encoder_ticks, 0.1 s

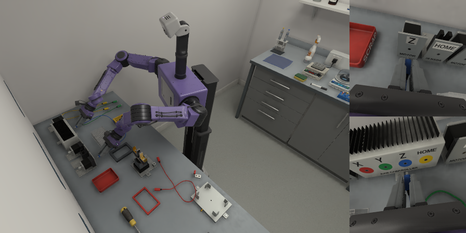R joints 94 48 60 91 40 27 52, 675 -218 902, 71 25 -66, 33 -95 0, 13. L joints 112 1 39 102 27 81 115, 574 79 902, 77 27 -58, 33 -95 0, 13. Torso joints 775. Base. Camera 497 925 1933, -30 -66 -69, -92 39 3
3117,2594,2733,3081,2498,2356,2641,13,3320,2060,2489,3203,2358,2969,3358,13,775,0,0,2048

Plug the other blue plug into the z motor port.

3117,2594,2733,3081,2498,2356,2641,0,3321,2060,2489,3203,2358,2970,3358,0,775,0,0,2048
